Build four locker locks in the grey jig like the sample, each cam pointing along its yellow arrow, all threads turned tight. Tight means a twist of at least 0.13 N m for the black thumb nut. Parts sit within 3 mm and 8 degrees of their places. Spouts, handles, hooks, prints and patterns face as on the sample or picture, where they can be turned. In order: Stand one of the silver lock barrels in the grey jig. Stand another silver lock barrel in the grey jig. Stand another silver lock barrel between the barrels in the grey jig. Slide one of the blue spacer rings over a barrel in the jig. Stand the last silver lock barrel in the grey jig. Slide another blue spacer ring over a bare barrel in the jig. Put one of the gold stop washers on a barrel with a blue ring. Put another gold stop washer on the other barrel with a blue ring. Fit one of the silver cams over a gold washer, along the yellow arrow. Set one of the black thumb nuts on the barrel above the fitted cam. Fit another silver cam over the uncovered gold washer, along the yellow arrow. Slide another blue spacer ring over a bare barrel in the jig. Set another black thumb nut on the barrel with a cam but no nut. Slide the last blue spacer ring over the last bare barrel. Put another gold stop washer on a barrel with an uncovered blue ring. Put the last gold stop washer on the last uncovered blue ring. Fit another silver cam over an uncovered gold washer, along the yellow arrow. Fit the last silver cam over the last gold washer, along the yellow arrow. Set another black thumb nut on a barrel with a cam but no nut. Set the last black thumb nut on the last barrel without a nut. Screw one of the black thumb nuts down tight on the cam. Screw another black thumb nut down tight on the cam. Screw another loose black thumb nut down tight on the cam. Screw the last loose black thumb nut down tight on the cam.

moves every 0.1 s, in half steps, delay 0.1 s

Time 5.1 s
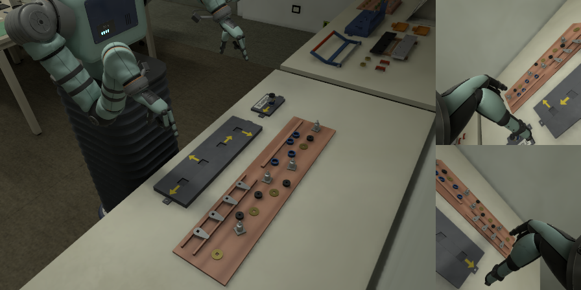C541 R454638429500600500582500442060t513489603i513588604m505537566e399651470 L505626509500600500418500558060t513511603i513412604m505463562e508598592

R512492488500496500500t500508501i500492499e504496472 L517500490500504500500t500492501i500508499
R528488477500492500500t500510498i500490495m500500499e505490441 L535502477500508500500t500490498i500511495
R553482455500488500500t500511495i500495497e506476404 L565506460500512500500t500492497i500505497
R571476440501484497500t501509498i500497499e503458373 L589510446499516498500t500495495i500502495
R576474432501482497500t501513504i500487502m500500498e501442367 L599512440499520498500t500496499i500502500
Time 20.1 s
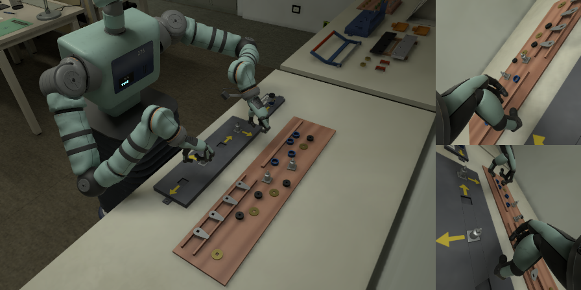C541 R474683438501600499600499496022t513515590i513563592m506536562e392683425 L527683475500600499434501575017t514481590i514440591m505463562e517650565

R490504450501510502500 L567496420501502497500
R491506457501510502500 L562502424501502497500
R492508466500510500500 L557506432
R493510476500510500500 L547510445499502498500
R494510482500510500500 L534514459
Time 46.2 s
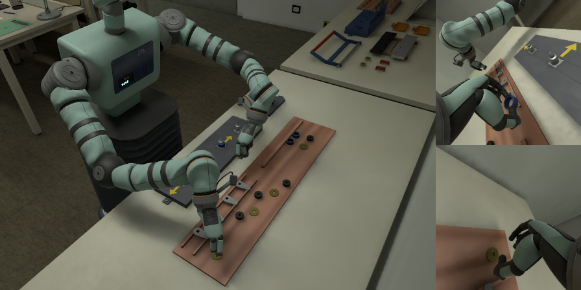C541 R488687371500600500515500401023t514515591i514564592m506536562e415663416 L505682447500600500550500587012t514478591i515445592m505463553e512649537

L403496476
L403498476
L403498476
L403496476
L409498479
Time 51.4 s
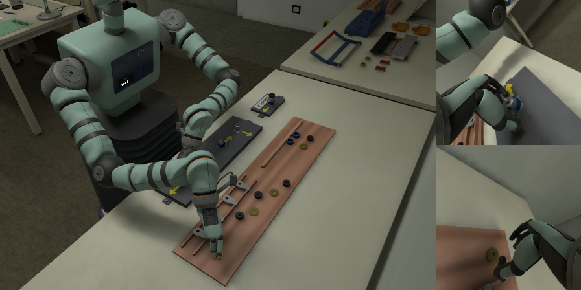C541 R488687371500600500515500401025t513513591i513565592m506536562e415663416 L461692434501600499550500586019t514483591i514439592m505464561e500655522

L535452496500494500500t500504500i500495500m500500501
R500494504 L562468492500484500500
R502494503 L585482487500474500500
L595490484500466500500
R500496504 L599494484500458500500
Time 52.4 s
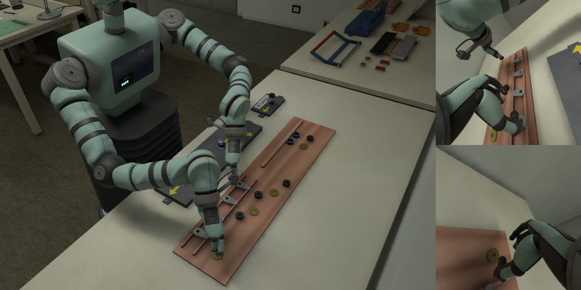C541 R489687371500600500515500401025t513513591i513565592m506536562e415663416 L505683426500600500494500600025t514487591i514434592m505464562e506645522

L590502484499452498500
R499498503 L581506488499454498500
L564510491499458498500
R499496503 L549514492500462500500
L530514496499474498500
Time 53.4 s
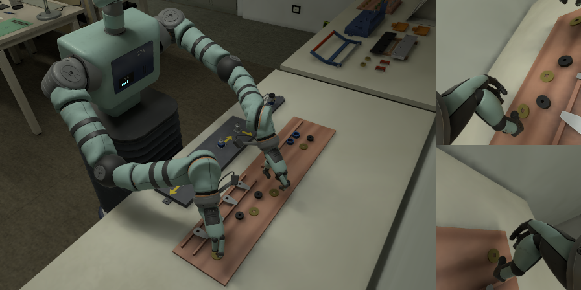C541 R489687371500600500515500401025t513513591i513565592m506536562e416663417 L531688422500600500444500583025t514487591i514434592m505464562e500641513

hold
hold
L496496505
R499494505
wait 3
R499504503 L498504504
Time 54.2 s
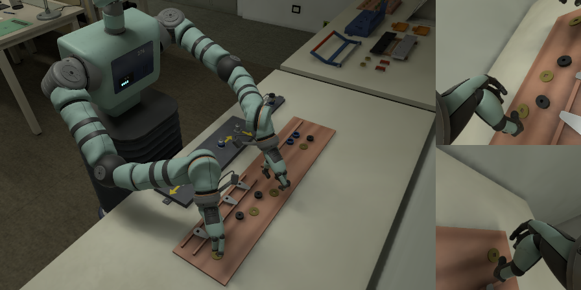C541 R489687371500600500515500401025t513513591i513565592m506536562e416663417 L530688422500600500444500583025t514487591i514434592m505464562e500641514

R498514501 L498514504
R498524501 L499524505
R499530503 L499530505
R499532503 L499530505
R499530503 L498526504
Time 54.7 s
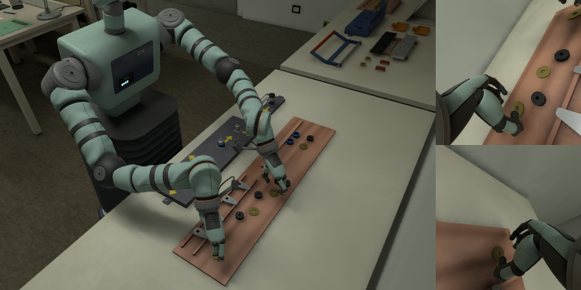C541 R489694371500600500515500401025t513513591i513565592m506536562e414665417 L530694422500600500444499583025t514487591i514434592m505464562e498644513

R498522504 L496520505
R497514502 L497514506
R499506503 L499506505
R499500503t501503500i501497500 L499502505t500498500i500503500
Rt501505500i501495500 L498498504t500495500i500505500
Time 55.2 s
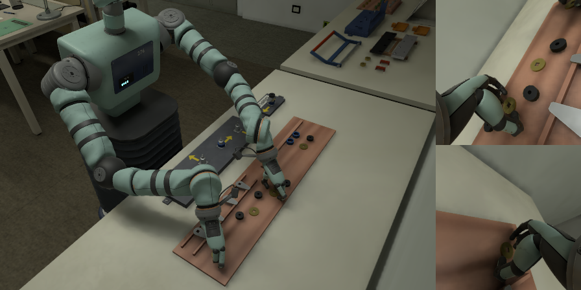C541 R489699371500600500515500401025t513513591i513565592m506536562e414666418 L530699422500600500444500583025t514487591i514434592m505464562e496645512

Ri501495500 Li500505500
Ri500495500 Lt500497500i500505500
Ri500495500 Lt500498500i501505500
Rt500501500i500495500 Li501505500
Rt500503500i501495500 Lt501497500i501505500
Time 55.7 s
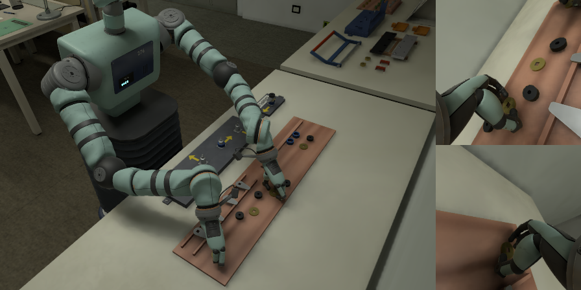C541 R489699371500600500515500401016t514518591i514558592m506536562e414666418 L530700422500600500444500583016t514482591i514442592m505464562e496645512

Rt501504500i501495500 Lt500497500i500505500
Rt500500499i500499499 Lt500501500i500501500
Rt500503499i500496498m500500499 Lt500498499i500503498m500500499
R499498503t500505498i501494497m500500497 Lt500495498i501505497m500500497
Rt500506498 Lt500494498i501506497
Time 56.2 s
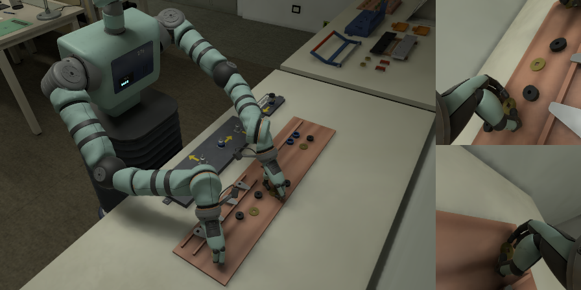C541 R489699371500600500515500401015t514519591i514556592m506536562e414666418 L530700422500600500444500583015t514481591i514444592m505464562e496645512

R499496503i501493497m500500497 Lm500500497
R499490503m500500497 L498488504t500494498i501508497m500500497
R499480503 L498480504
R498464504 L497464506m500500497
R495450507500498500500m500500497 L496452509
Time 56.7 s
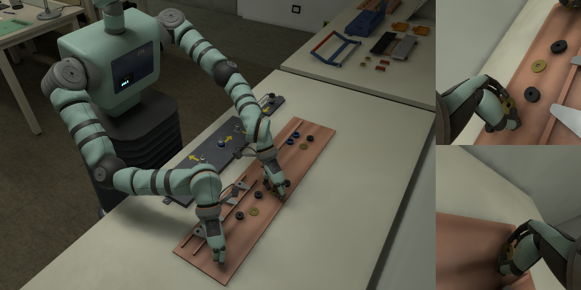C541 R489697371500600500515500401014t514519591i514556592m506536557e414665418 L530697422500600500444500583014t514481591i514444592m505464557e498644513

R492442521500488500500e492496491 L489444520
R484442537500476500500e481506490 L478442534500498500500m500500498e538492538
R473450557500462500500m500501498e465522495 L465450551
R466462577500450500500e450530497 L455460566500498500500
R463480587501438502500 L448476574m500499499
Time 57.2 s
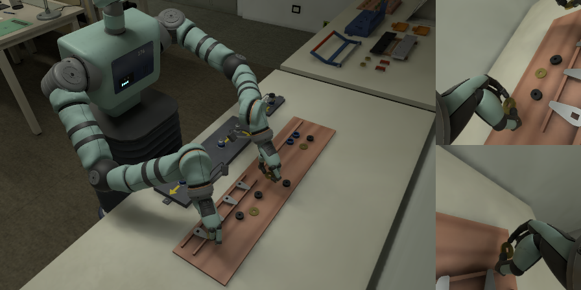C541 R485684381501600500538499407015t514519591i514556592m506537554e406670416 L524684430501600500443500582014t514481591i514444592m505464554e509644526

R461490588501432502500 L445490576501498502500
R462496589501430502500 L445496576501496502500
R462498589501430502500 L446498578
R459498589503430501500 L444498579501498502500
R460498590503428501500 L443498577501496502500
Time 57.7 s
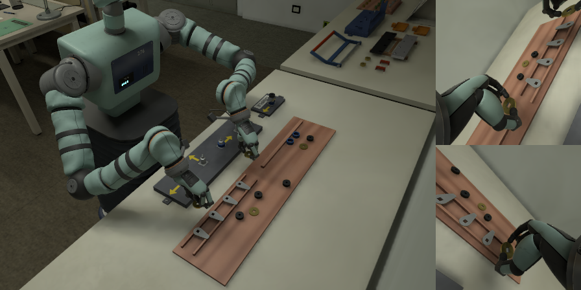C541 R474682404500600499586499448015t514519591i514556592m506538553e388676415 L510682451501600499441501581015t514481592i514444592m505463553e514650543

R462500589501428502500 L445500576
R463500587501430502500 L447502575504498502500
R466500580503434501500 L451502568504498502500
R468502572503440501500e482506506 L456502560503498501500
R474504559503454501500e492510509 L465504551501498502500
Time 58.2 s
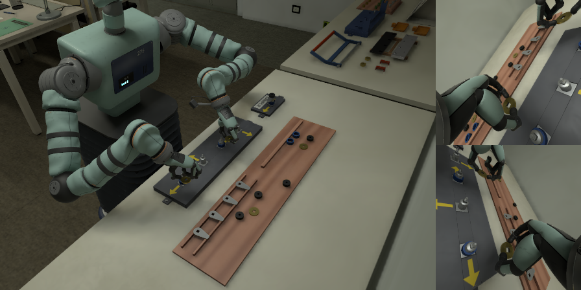C541 R464682427501600499599500510015t514519591i514556592m506538553e379677415 L496682470500600499439501579015t514481592i514444592m505463553e516652555

R481506546503468501500 L472506539501498502500
R488508530503482501500 L482508524
R493508516501492502500 L491510512
R497506506 L496506505
hold
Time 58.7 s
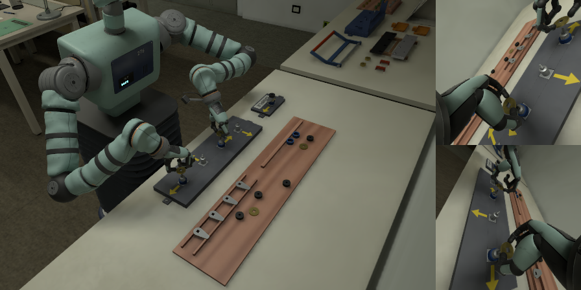C541 R460685436500600500595500531015t514519591i514556592m506538553e378679417 L490685477500600500438500578015t514481592i514444592m505463553e516654558

hold
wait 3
R500498500 L500496500
hold
Lt499493497m500499499
L498498501
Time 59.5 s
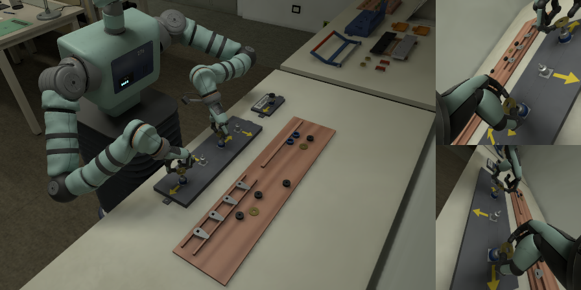C541 R461685436500600500595500531015t514519591i514556592m506538553e378679417 L491685477500600500438500578015t514481591i514444592m505462553e516653558

hold
hold
R498500501500498500500 L498500501
R497502502 L498502501499502503500
R498502504501498502500 L498504501499502505500
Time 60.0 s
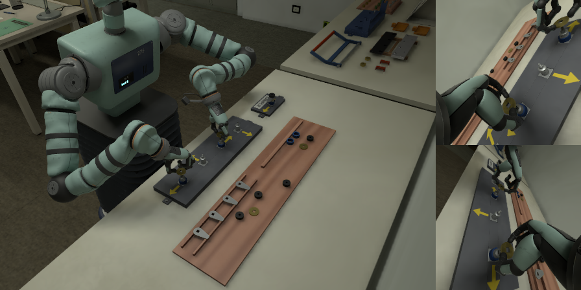C541 R460686436500600500595500532015t514519591i514556592m506538553e377679417 L490686477499600500439499579015t513480591i514444592m505462552e515654558

R499502503501496502500 L498504501500502504500
L498502501500502504500
R498500501 L498500501
R499500503 L499502503
R499502503 L498502501
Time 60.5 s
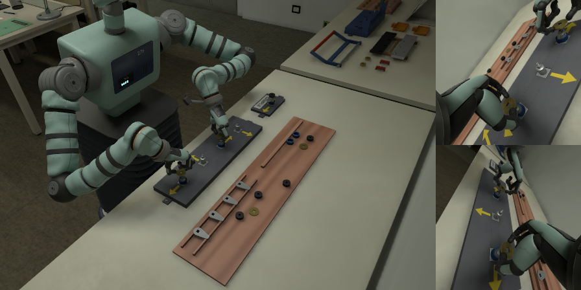C541 R460687436499600501594501534015t514519591i514556592m506538553e377679417 L490687477496600500439498580015t513480591i514444592m505462552e515655560

R498504501 L498504501
R498506501 L498508501
R499510503 L499510503
R499512503 L499512503
R498510501 L498510501
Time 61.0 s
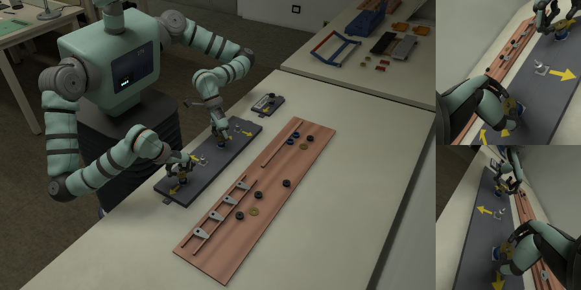C541 R460690436499600501594501534015t514519591i514556592m506538553e376681419 L490690477496600500439497580015t513480591i514444592m505462552e514657560

R498506501t499504498i501495498 L498506501t500495498i501506498
Rt499501500i500499500 Lt500498499i500502499
Rt500498501i500502501 Lt500501500i500499500
Rt499497501i499504501 Lt500502500
Rt499496500i499504500 Lt500503500i500498500
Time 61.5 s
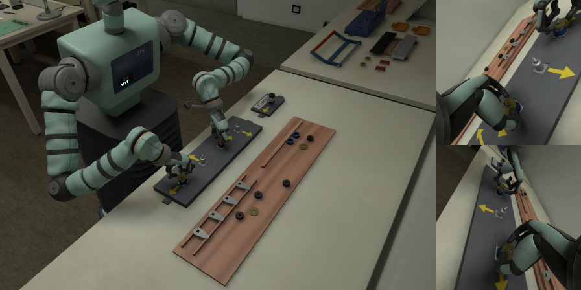C541 R460691436499600501594501534015t514519591i514556592m506538553e376681420 L490691477496600500439498580016t513481591i514443592m505462552e514657561

Ri499504500 Lt500504500i500495500m500500501
Rt499495500i499506500m500500502 Lt500504499i499493499m500501504
Rt500498500m500499505 Lt500502499i499495499m500500505
Rt500499499i500503499m500500505 Lm500500505
Rm500500505 Lm500500505
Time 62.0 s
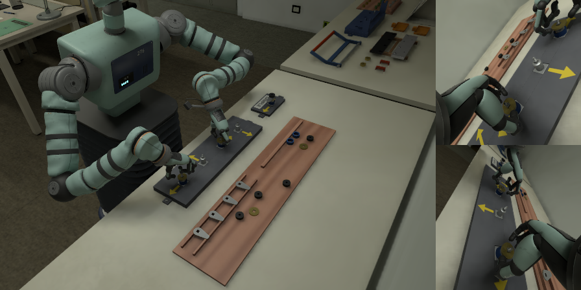C541 R460691436499600501594501534023t513514591i513563592m506537557e376681420 L490691477496600500439498580023t513485590i513436591m505462557e514657561

Rm500500505 Lm500501504
Lm500501504
hold
hold
R499484503 L498484501
R503470501500498500500e515488486 L501470502
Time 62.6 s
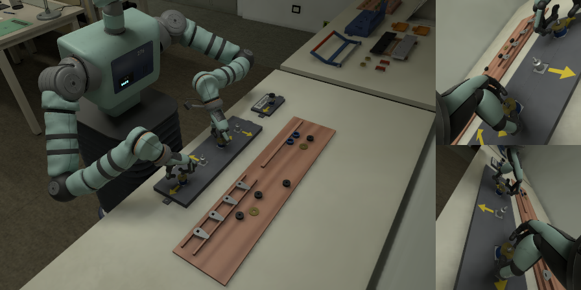C541 R460691436499600501594501534023t513515590i514563591m506537562e376681419 L490691477496600500439497580023t513485590i513436591m505463562e514657560

R514464492500496500500e531482482 L514464508
R531464482500492500500t500502500i500499500e544476477 L529464518500502500500
R555472471500482500500i500498500e562474480 L547472528499504498500
R573482462500472500500i500499500e576474488 L562482535499506498500
R580490458499468498500i500498500e583472496 L572490539501508497500
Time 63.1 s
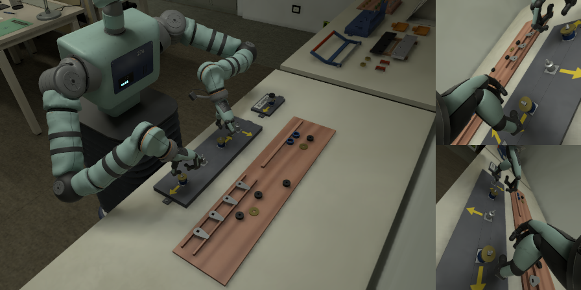C541 R470683430498600501590501544021t514516590i514562591m506537562e390674414 L498683481496600499441498581023t513485590i513436591m505463562e517650570

R579496456499466498500i500500501e584470502 L573496541501508497500
R571502459499464498500e583468507 L563502537501508497500
R562506464498464497500i500501500e578468510 L553504532500506496500
R550510471498464497500 L542506524500506496500
R537514481499468498500 L532508519499508498500
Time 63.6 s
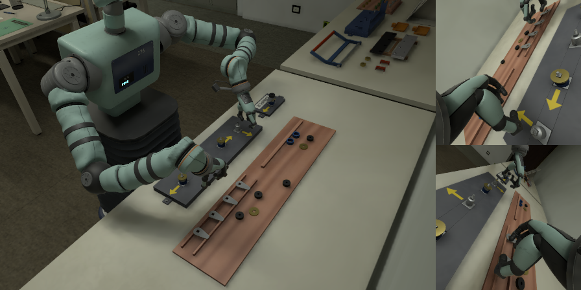C541 R490684419499600501570500571020t513517590i514562592m506537562e411665415 L516684491499600500447499585023t513485590i513436591m505463562e516646585

R522514490499476498500 L519508512499506498500
R509512495498484497500 L508506507
L502502503
hold
R498498501500500500500
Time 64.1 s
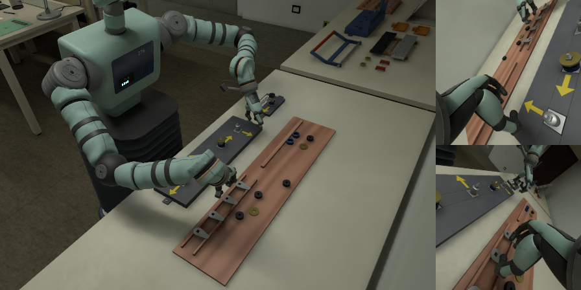C541 R495687417500600500558500582020t513517590i514562591m506537562e416662417 L521686493500600500450500587023t513485590i513436591m505463562e515646588

hold
R498496501
hold
R497502499
R497510499
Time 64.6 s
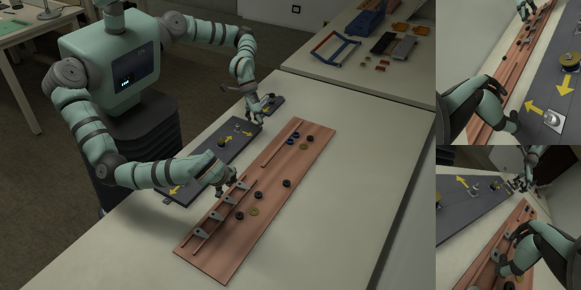C541 R495688417500600500558500582020t513517590i514562591m506537562e416662417 L520686493500600500450500587023t513485590i513436591m505463562e515646588

R498520501
R498524501
R497524499
R497522499500502500500
R498516501
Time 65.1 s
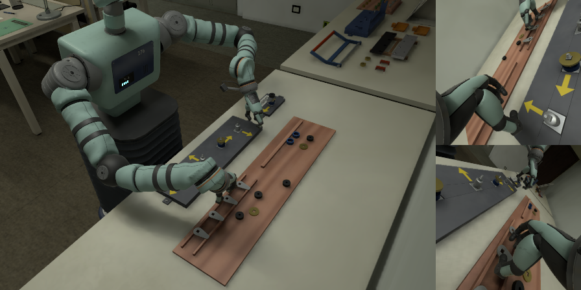C541 R495695417500600500558500581020t513517590i514562591m506537562e416665419 L520686493500600500450500587023t513485590i513436591m505463562e515646588

R498510501
R497506499
R497502502t500503500i500497500
R497498502t501505500i501495500
hold
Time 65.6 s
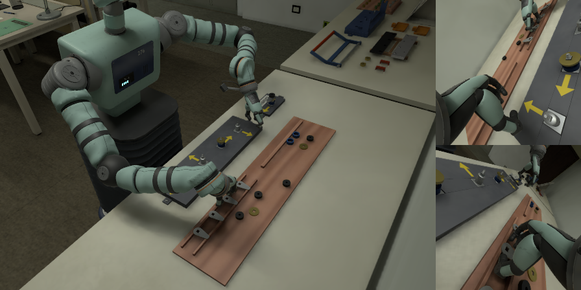C541 R495697417500600500558500581017t514519590i514560591m506537562e416666419 L520686493500600500450500587023t513485590i513436591m505463562e515646588

Ri501495500
Rt500502500i500495500
Ri500495500
Rt500502500i500495500
Rt500500499i500499499
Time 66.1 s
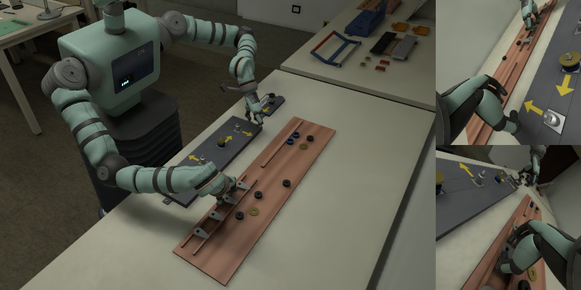C541 R495697417500600500558500581011t514521591i514554592m506537562e416666419 L520686493500600500450500587023t513485590i513436591m505463562e515646588

Rt500503499i500497498m500500498
Rt500505498i501495497m500500497
R498496501
R498490501t500506497i501493497m500500497
R498482501m500500497
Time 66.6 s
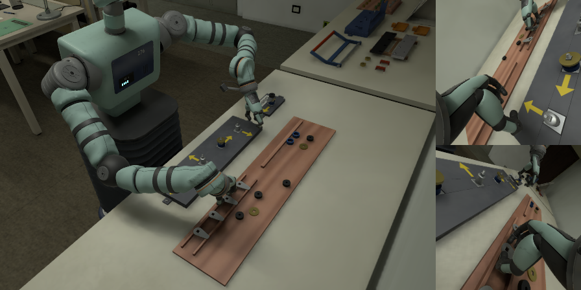C541 R495696417500600500558500581011t514522591i515555592m506537559e416666419 L520686493500600500450500587023t513485590i513436591m505463562e515646588

R498468504500496500500
R496456509500490500500m500500497
R496448528500478500500
R494448550500464500500
R495458570500448500500t500506498m500500498
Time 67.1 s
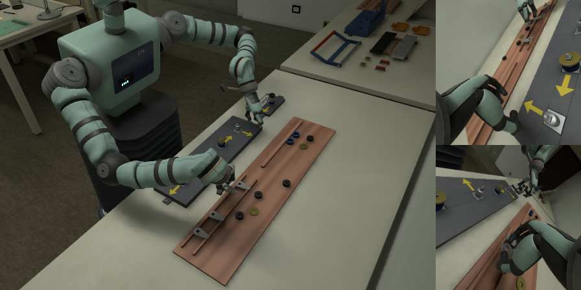C541 R494685423500600500544500590011t514522591i514555592m506537555e419661417 L520686493500600500450500587023t513485590i513436591m505463562e515646588

R494472585500436500500
R492484590500432500500
R492492593501430502500m500501499e548484535
R492496593503428501500e551482540
R492496593502428499500e548470535
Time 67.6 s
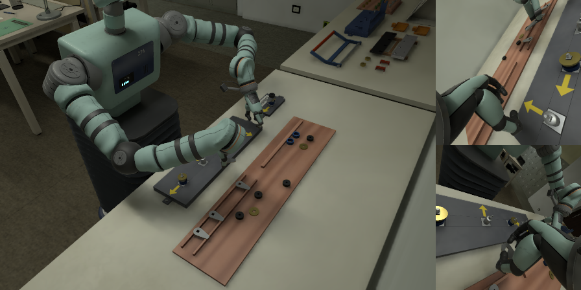C541 R493682447500600500481500598011t514522591i514555592m506538553e430656424 L520686493500600500450500587023t513485590i513436591m505463562e515646588

R492496593500430500500e549458532
R491498591500430500500e551452535
R492500581502432499500e549450541
R493500571503438501500e545456546
R492502558500452500500e537470543
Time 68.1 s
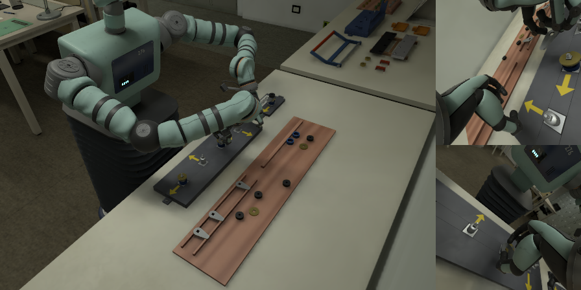C541 R491682471500600500425500566011t514522591i514555592m506538553e443643434 L521686493500600500450500587023t513485590i513436591m505463562e515646588

R494504545500468500500e526480536
R495506526502482499500e514488524
R495508512e507498512
hold
R497500499500500500500
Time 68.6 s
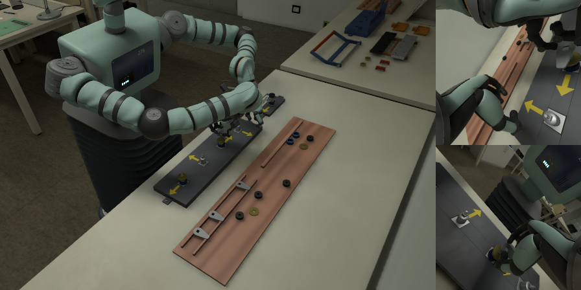C541 R491685477500600500415500553011t514522591i514555592m506538553e446641439 L520686493500600500450500587023t513485590i513436591m505463562e515646588

hold
hold
R496496500
hold
R497498499
R497502499501500497500
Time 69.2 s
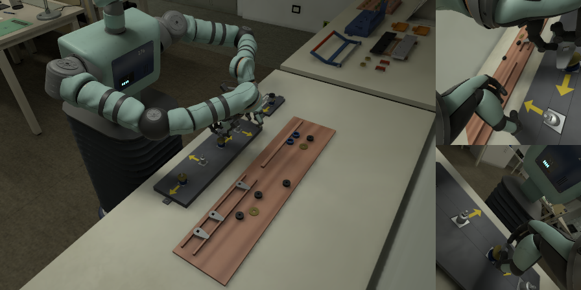C541 R491685477500600500415500553011t514522591i514555592m506538553e446641439 L521686493500600500450500587023t513485590i513436591m505463562e515646588

R496504500501500495500e497502495
R496504500501500495500e497498490
R496502500502500496500
hold
R497500499
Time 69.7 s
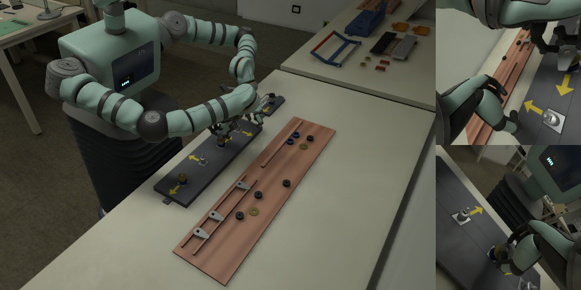C541 R490687478503600502415502553011t514522591i514555592m506538553e445642437 L521686493500600500450500587023t513485590i513436591m505463562e515646588

R496502500
R496502500
R497504499
R497506499
R497508499
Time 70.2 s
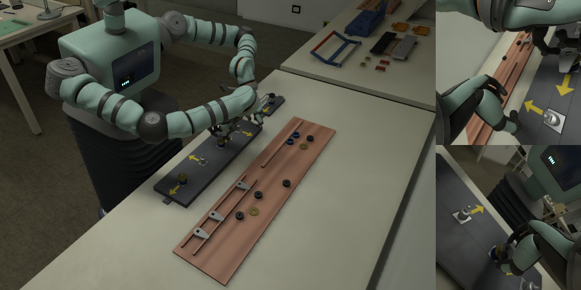C541 R490688478503600502415502553011t514522591i514555592m506538553e445643437 L521686493500600500450500587023t513485590i513436591m505463562e515646588

R497506499
R496504500
Rt500503499i500496499
R497498499t500501500i500500501
Rt500499500i500501500
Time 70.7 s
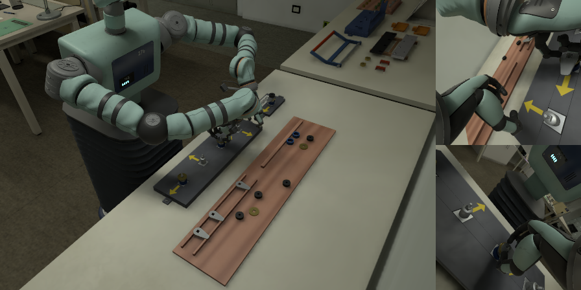C541 R490690477503600502415502553011t514522591i514555592m506538553e445644438 L521686493500600500450500587023t513485590i513436591m505463562e515646588

Rt500498500i500502500
Rt500497500i500503499
Rt499495500i499506500m500499504
Rt499497499i499505499m500499506
Rm500499506
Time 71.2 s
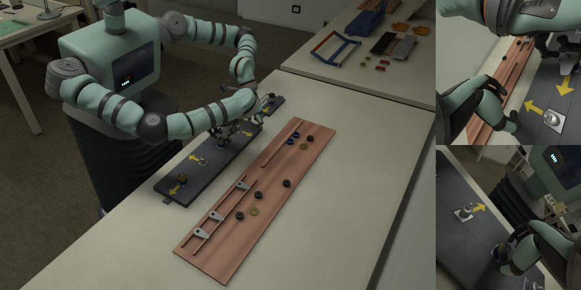C541 R490690477503600502415502553018t513518591i514560592m506537556e445644438 L521686493500600500450500587023t513485590i513436591m505463562e515646588

Rm500500505
Rt501500500m500500504
hold
hold
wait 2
R495498499
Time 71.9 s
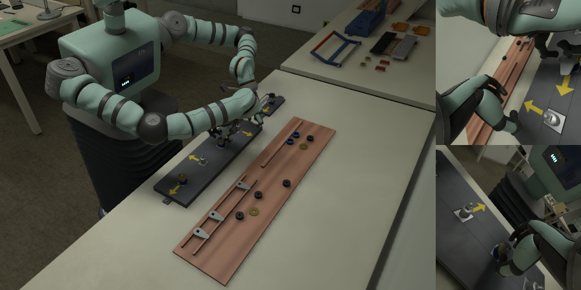C541 R490690477503600502415502553019t514518590i514561591m506537562e445644438 L521686493500600500450500587023t513485590i513436591m505463562e515646588

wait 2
R497496499
hold
R497494499 L497496499t500499500i500501500
R497484499 L499492494t500498500i500503500m500500499
R495472496 L501486486500498500500i500501500m499500500
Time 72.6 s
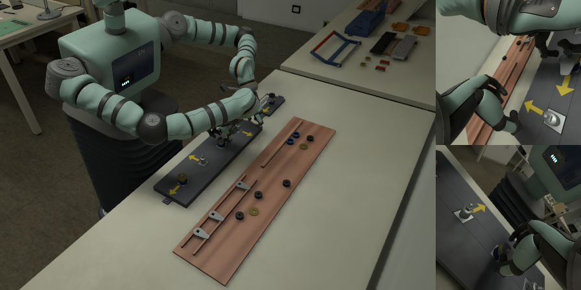C541 R490689477503600502415502553019t514518590i514561591m506537562e445643437 L521686493500600500450500587022t513484590i514437591m505463562e516646587

R495468475501506497500 L506484471500496500500i500502500m500500499
R493468453502512499500t500499500i500501500 L511484455502494499500t501500500i500499500m500500501
R491476429501524502500 L517486437502490499500
R490486411498538501500 L522488427499488498500i500499500
R488492403498550501500 L525492420499488498500
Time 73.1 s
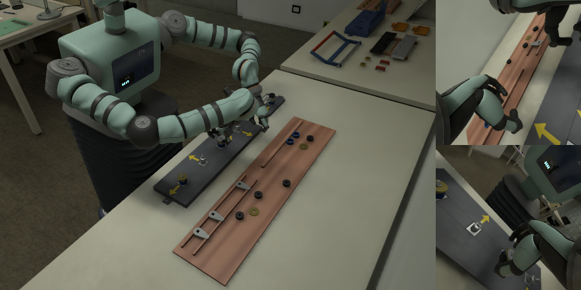C541 R489683462504600501426502568020t514517590i514562591m506537562e438640425 L525683479500600500444499583021t514484590i514437591m505463563e518647572

R488496403501558502500 L524494419499488498500
R489498402501560502500 L523496417499488498500
R489498402499562503500 L524496419499488498500
R489496402499562503500 L524498419499486498500
R489496405501562502500 L526498418499486498500
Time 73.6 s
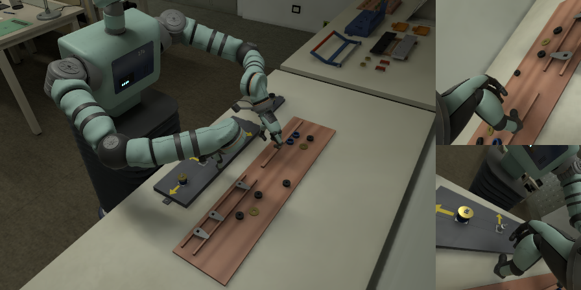C541 R487682435502600500476501597020t514517590i514562591m506537562e422641409 L533683456499600501434499576021t514484590i514437591m505463563e517647548

R489498405500562500500 L525496420499488498500
R490500407498562501500 L525498423497488499500
R491502413501562502500 L521502432497488499500
R492506423501560502500 L518508443498488497500
R494510439500554500500 L516512456498490497500
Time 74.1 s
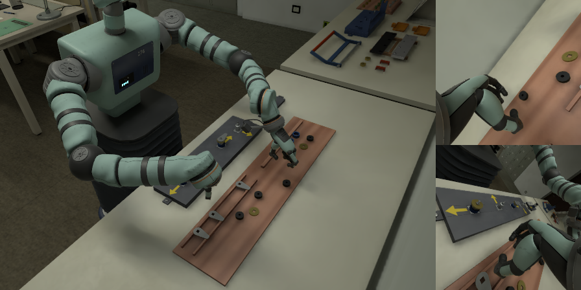C541 R484684409500600500535500594020t514517590i514562591m506537562e408641401 L539684436499600501426499568021t514484590i514437591m505463563e508643525

R494512455500544500500 L511512468499492498500
R497512474500530500500 L506510483499494498500
R498510489499518498500 L503510494
R499504498
R499498503498502501500
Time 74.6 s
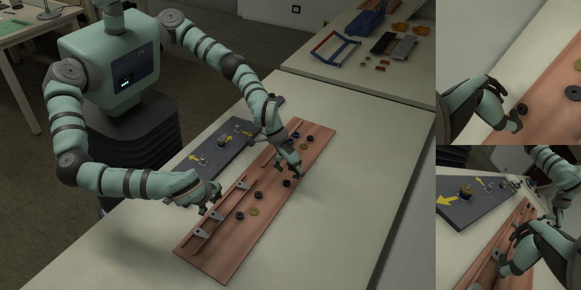C541 R484687402501600500558499582020t514517590i514562591m506537562e402643400 L541688430500600501423499564021t514484590i514437591m505463563e503641517

hold
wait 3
R499496505 L499496505
R500496507
L497496506
hold
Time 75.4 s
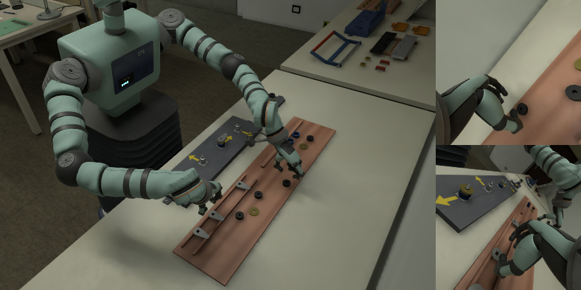C541 R484687402500600500558500582020t514517590i514562591m506537562e402643400 L541687430500600501423500564021t514484590i514437591m505463563e504642518

hold
R499502503 L499504503498498501500
R501510502 L500512504
R502518503 L500522504500498500500
R500524504 L500530504
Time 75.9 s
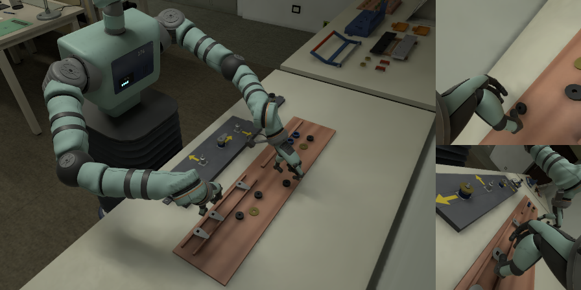C541 R484689402500600500558500582020t514517590i514562591m506537562e403645400 L542690431500600500423500563021t514484590i514437591m505463563e503643518

R499526503 L499532505500498500500
R499522503 L499528505
R500516504 L500520504499498498500
R500510504 L499512505
R499504503 L499506505
